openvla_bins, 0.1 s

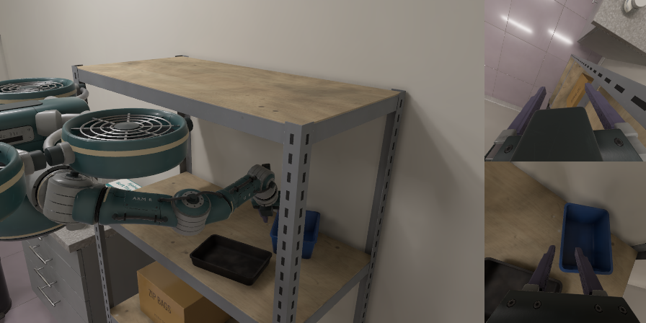R 94 171 1163, 21 56 80, 97 0 -26, 40. L -554 166 1336, -2 93 38, 21 -36 91, 80. Camera 699, 2 -93 -37

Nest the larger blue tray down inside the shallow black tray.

129 135 135 128 129 129 127 128 128 128 128 128 128 255
